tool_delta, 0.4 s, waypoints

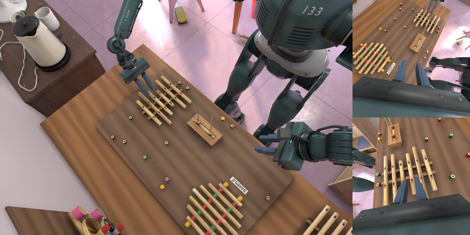R -194 817 496, 47 72 -51, -73 0 -68, 20. L 171 657 204, -55 78 30, 47 0 88, 25. Base. Camera 1721, -9 91 41, 99 10 0

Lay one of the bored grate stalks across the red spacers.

R497500506 L517476448499493502500 B500500500
